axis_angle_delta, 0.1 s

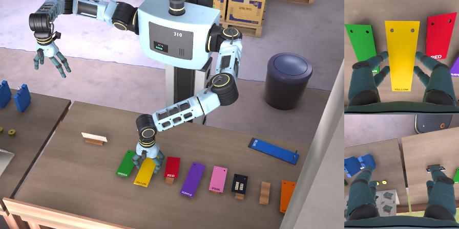R 388 -415 265, 0 0 -100, 0 100 0, 112, tips 19 -66 131, 19 66 131, -19 66 131, -19 -66 131. L 537 84 51, 0 0 -100, -11 99 0, 51, tips 19 34 131, 19 -33 131, -19 -33 131, -19 34 131. Base. Camera 1420 551 1352, -64 -27 -72, -39 92 0

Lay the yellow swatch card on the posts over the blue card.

right position: 0.0 0.0 0.0; rotation: -0.77 -0.63 -0.02 0.1
left position: -2.6 3.7 1.8; rotation: 0.01 0.01 -1.00 8.6; gripper: 3.6; thumb: 0.0 -0.2 0.0; index: 0.0 0.3 0.0; middle: 0.0 0.3 0.0; ring: 0.0 -0.3 0.0
base: 0.0 0.0 0.0
